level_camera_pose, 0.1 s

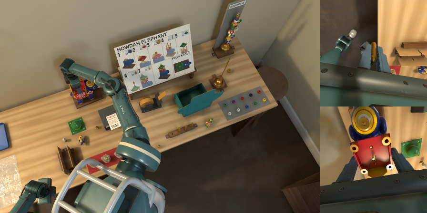R -431 1400 681, -2 100 -3, 42 -1 -91, 73. L -499 1423 113, 0 100 0, -13 0 99, 12. Base. Camera 2325, 2 93 37, 100 -2 0
R392850420498600497542499409073 L375856278500600500487500599012 B500500500

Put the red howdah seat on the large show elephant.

R392850420497600497542499409064 L375856278500600500487500599006
